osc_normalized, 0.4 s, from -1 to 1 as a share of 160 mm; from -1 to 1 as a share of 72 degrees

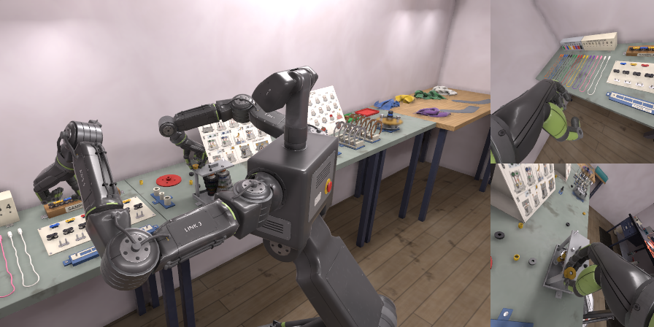R 530 -173 156, 1 -1 -100, -52 -85 0, 20, tips 15 29 124, 24 64 125, 6 64 125, -10 43 56, -22 42 51. L 458 434 320, 9 -15 -98, -86 -51 0, 23, tips 17 -20 107, 16 -73 108, 6 -44 74, -10 -40 66, -22 -39 60. Base. Camera -314 852 769, 46 -78 -42, -86 -50 -1

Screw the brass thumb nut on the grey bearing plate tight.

[0.000, 0.000, 0.000, 0.000, 0.000, 0.000, 0.46, -0.018, -0.150, 0.039, 0.013, 0.091, 0.020, -0.002, 0.072, 0.018, 0.000, 0.000, 0.000, 0.000, 0.000, 0.000, 0.000, 0.000, 0.000, 0.000, 0.000, 0.000, 0.52, 0.000, 0.000, 0.000, 0.000, 0.000, 0.000, 0.000, 0.000, 0.000, 0.000, 0.000, 0.000, 0.000, 0.000, 0.000, 0.000, 0.000, 0.000]
